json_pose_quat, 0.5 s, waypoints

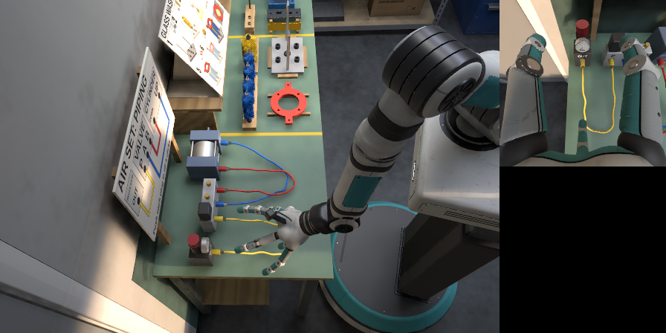R 485 311 184, 74 20 -64, -36 -70 -62, 158, tips 0 -90 147, 86 -28 147, 53 72 147, -53 73 146, -85 -28 146. Base. Camera 355 636 1150, 20 -47 -86, -96 -29 -6
{"arm": {"position": [0.485, 0.311, 0.184], "rotation": [0.240, -0.853, 0.306, -0.347], "gripper": 0.158, "thumb": [0.000, -0.090, 0.147], "index": [0.086, -0.028, 0.147], "middle": [0.053, 0.072, 0.147], "ring": [-0.053, 0.073, 0.146], "little": [-0.085, -0.028, 0.146]}, "base": [0.000, 0.000, 0.000]}

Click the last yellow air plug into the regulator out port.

{"done": true}
